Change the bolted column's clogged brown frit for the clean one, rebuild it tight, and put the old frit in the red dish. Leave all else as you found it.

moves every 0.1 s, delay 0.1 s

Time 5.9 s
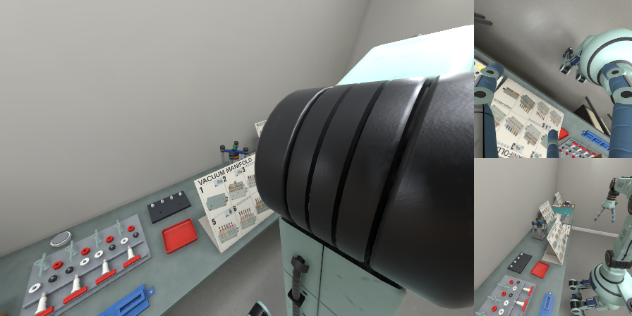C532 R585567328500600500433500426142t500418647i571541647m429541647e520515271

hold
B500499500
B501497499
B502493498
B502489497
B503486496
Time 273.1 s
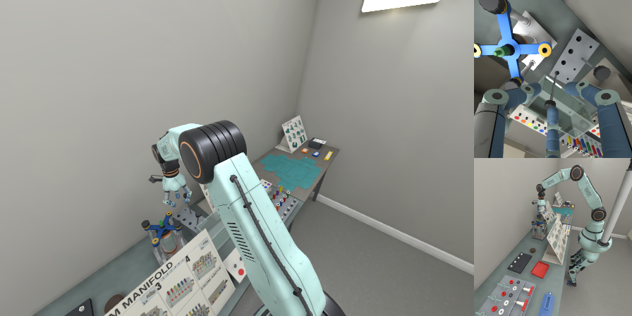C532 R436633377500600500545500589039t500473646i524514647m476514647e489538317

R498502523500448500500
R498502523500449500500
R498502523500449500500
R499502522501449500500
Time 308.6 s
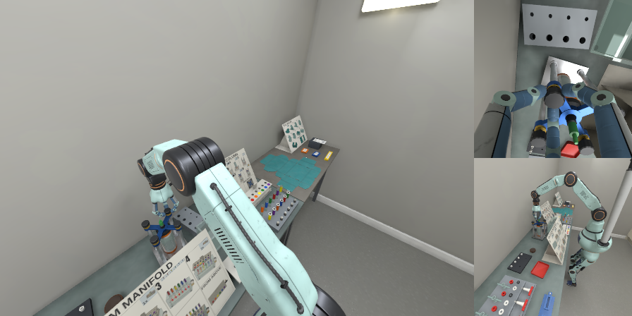C532 R420646373500600500545500411025t500481646i519510646m482511647e479548320

R500500500500555500500t500511495i482493492
R500500500500554500500m516489492
R500500500500555500500
R499500500500555500500
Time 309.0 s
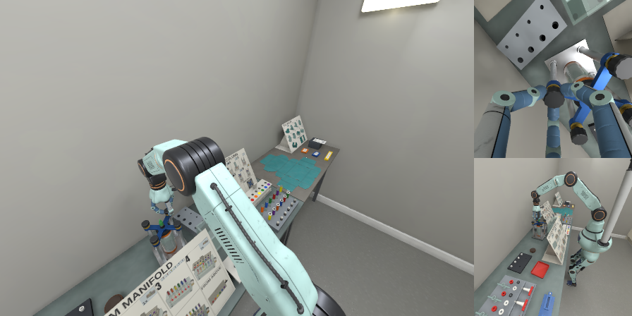C532 R420647373500600500466500406023t500481646i519509646m483510646e479548319

R499500500500555500500
R499500500500555500500i481495491m515489491
R499500500500555500500
R499500500500555500500
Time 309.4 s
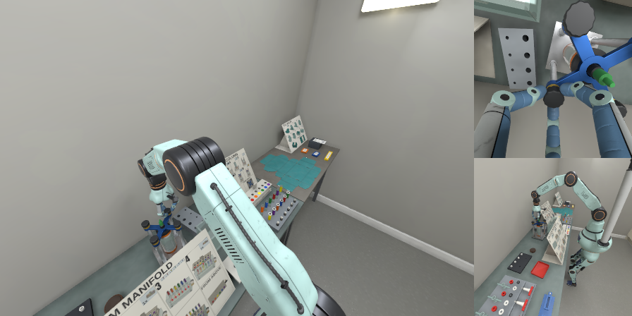C532 R420647373500600500408500461023t500481646i519509646m483510647e479548319

R499500501500554500500
R498500501500555500500
R498500501500555500500
R499500501500555500500i482496492m515490491
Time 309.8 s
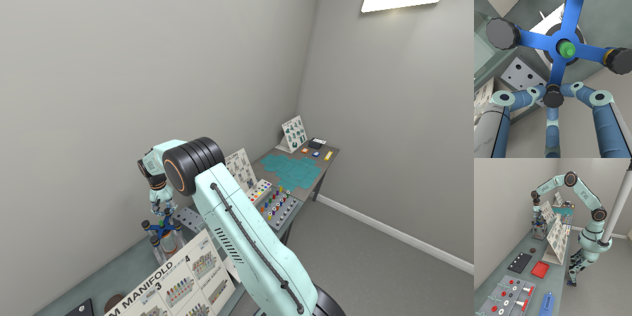C532 R420647373500600500409500542023t500480646i518509646m483509647e478548320

R499500501500555500500
R499500501500554501500
R499500501500555501500
R499500501500555500500
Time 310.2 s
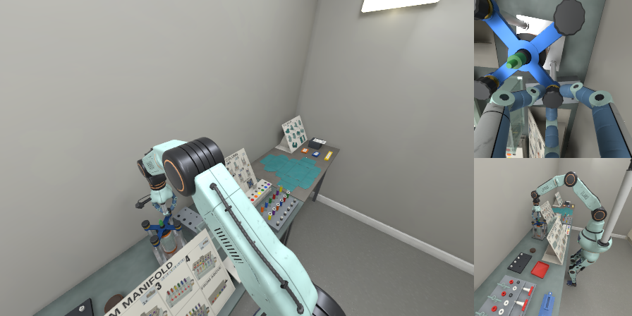C532 R420647373500600500470500595024t500480646i517509646m482508647e479548320

R499500501500555500500t500513494i485495493
R499500501500555500500
R500500501500555500500
R500500501501555500500
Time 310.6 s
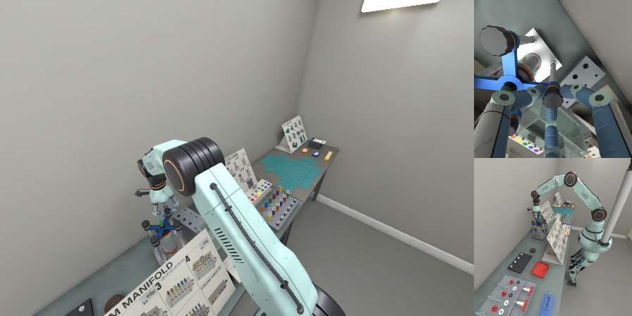C532 R420647373500600500550500587024t500481646i517510646m481508647e478548320

R500500501501555500500
R500500501500555500500
R500500501500555500500
R500500501500555500500
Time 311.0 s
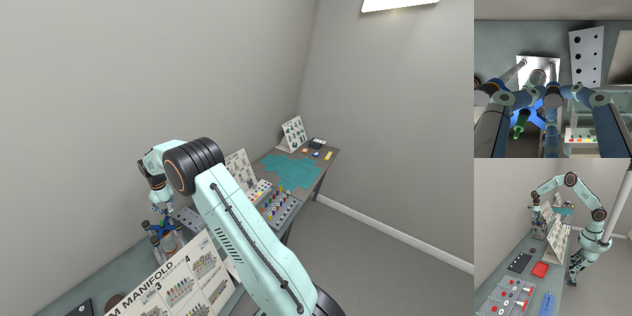C532 R420647373500600500598500521024t500481646i517510646m481508647e479548320

R500500501500551500500t500509496i489495495m514493494
R500500500500534500500t500503499i496498499m505497499
Rt500499500i501500500m499500500
R499500500501482500500t500496500i502501500m497501500
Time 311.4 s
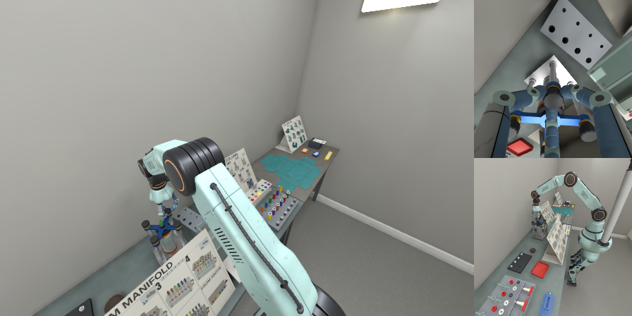C532 R420647373500600500588500453024t500481646i517511646m481509647e479548320

R499500500501457500500t500495500i504502500m496502500
R500500500500446500500t500493500i506502499m495504499
R500500500500445500500i505502500m497505499
R500500500500445500500m499503499
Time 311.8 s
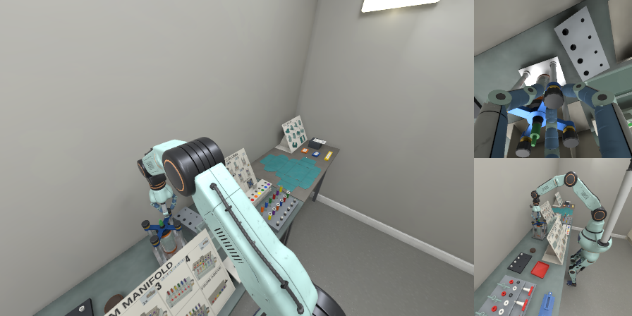C532 R420647373500600500600500502033t500476646i521512646m477511647e479548319

R500500500500445500500
R500500500500445500500m501500500
R500500500500444500500
R500500500500445500500
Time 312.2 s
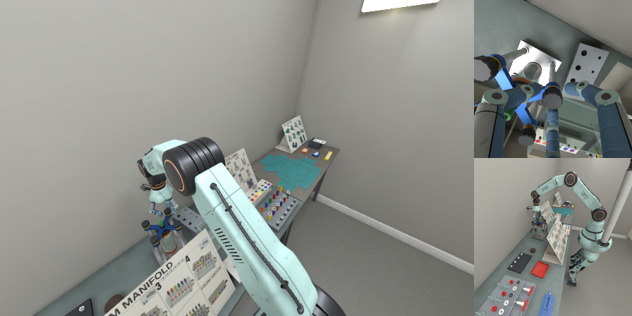C532 R420647373500600500566500575039t500472646i524514646m476514646e479548319

R500500500500445500500
R500500500500445500500
R500500500500444500500
R500500500500445500500
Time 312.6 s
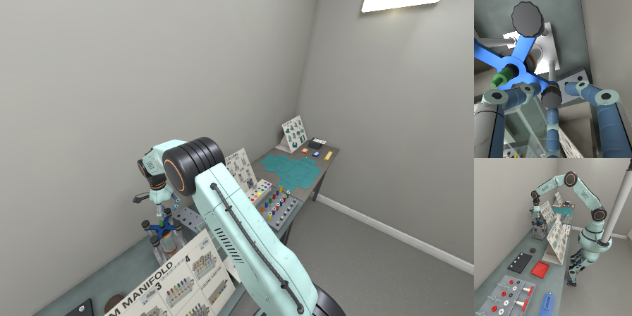C532 R420647373500600500477500597039t500472646i524514646m476513646e479548319

R500500500500446500500
R500500500500445500500
R500500500500444499500
R500500500500445499500
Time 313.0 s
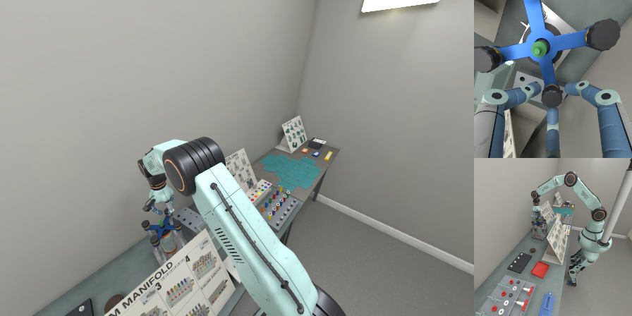C532 R420647373499600500418500558039t500472646i524514646m476513646e479548319

R500500500500445500500
R500500500500445500500
R500500500500445500500
R500500500500445500500
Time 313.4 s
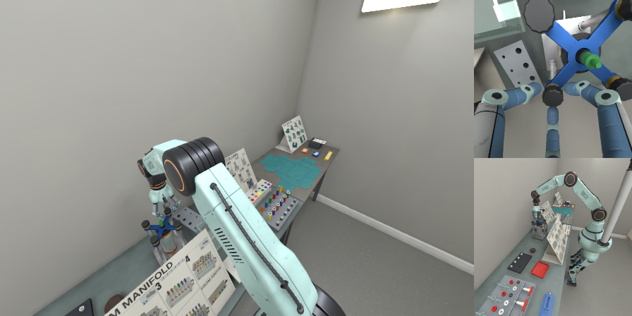C532 R420647373500600500402500478039t500472646i524514646m476513646e479548319

R500500500500444500500
R500500500500445500500
R500500500500445500500
R500500500500445500500
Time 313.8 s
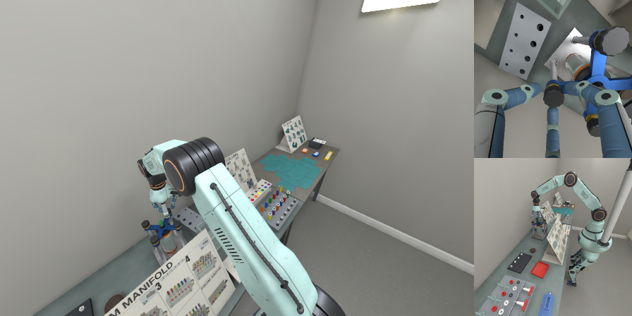C532 R420647373500600500451500413039t500472646i524514646m476513646e479548320

R500500500500445500500t500504500i496498500m504498500
R500500500500445500500
R500500500500448500500i496498500
R500500500500468500500t500504500i496498500m504498500
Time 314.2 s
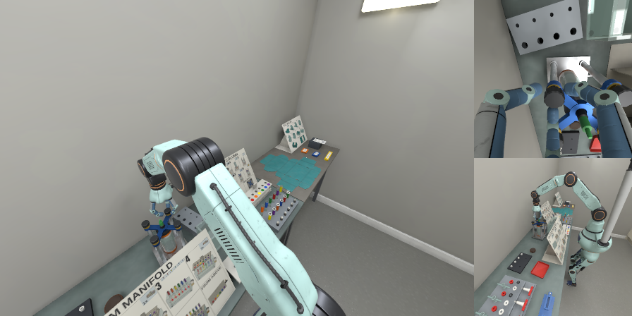C532 R420647373500600500532500405034t500475646i522513646m478512646e478548320

R500500500500489500500i496498500m504498500
Rt500504500i499499500
Rt500504501i501500500m499500500
Rt500504501m499501500
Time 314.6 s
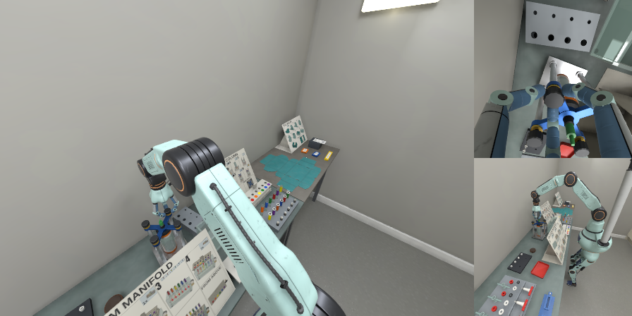C532 R420647373500600500558500418028t500479646i519512647m481511647e478548320

R500500500500504500500t500501499i495497498m505498498
R500501500500523500500t500505497i488493495m511494496
R500501500500544500500t500508495i486492494m513492494
R500500500500553500500i487494495
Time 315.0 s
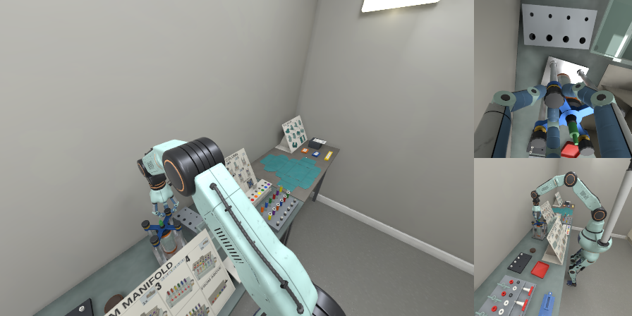C532 R420647373500600500545500411026t500481646i519510647m482511646e478548320

R500500500500554500500t500509496i486494494m512491494
R500500500500555500500t500510495i484493493m513490493
R500500500500555500500t500511494i483493491m514490492
R499500500500555500500
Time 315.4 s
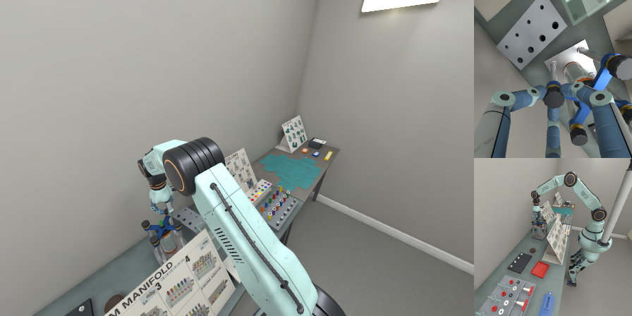C532 R420647373500600500466500406024t500481646i519509646m483510646e479548320

R499500500500555500500i483493492
R499499501500555500500t500512495
R499499501500555500500
R499499501500555500500
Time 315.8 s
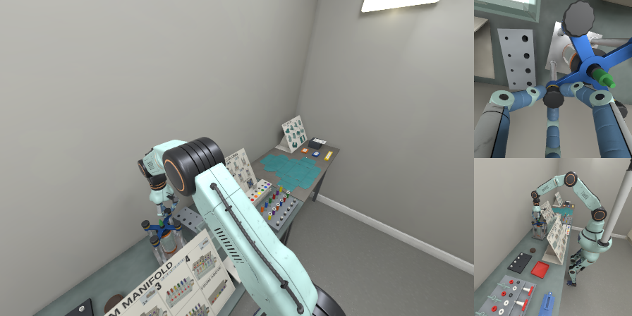C532 R420647373500600500408500462024t500481645i519509646m483510646e479548320

R499499501500555500500i483495492m513490493
R499500501500555500500
R499500501500555500500
R499499501500555500500
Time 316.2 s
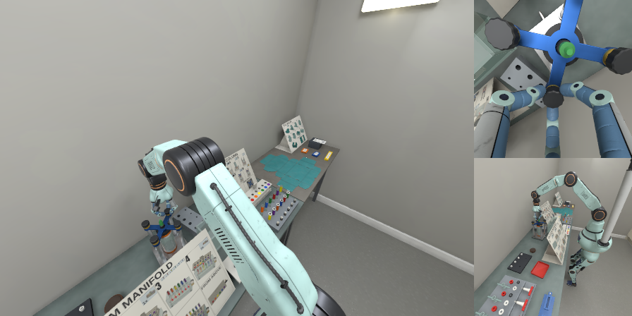C532 R420647373500600500409500542024t500480646i519509646m483509646e478548320

R499500501500554500500
R499500501501554500500
R499499501501554500500
R499499501500556500500
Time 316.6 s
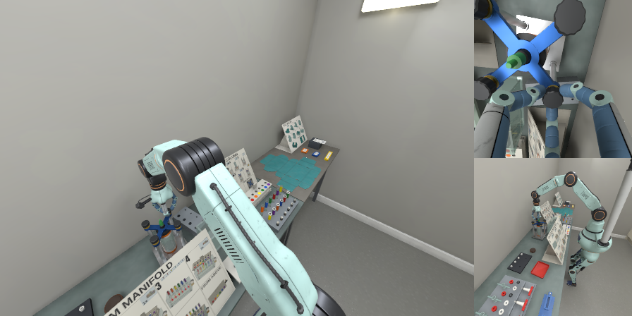C532 R420647373500600500469500595024t500480646i518509646m482508646e478548320

R499500501500556500500
R500500501500555500500t500513494i485494493
R500499501500554500500
R500500501501555500500
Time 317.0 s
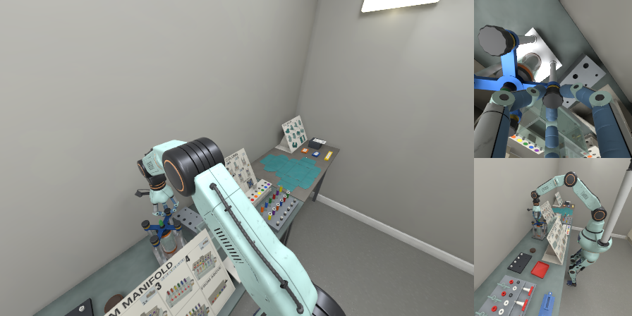C532 R420647373500600500550500587024t500480646i517510646m482508646e478548320

R500500501501555500500
R500500501500555500500
R500500501500555500500
R500500501501555500500i486493493m515490492
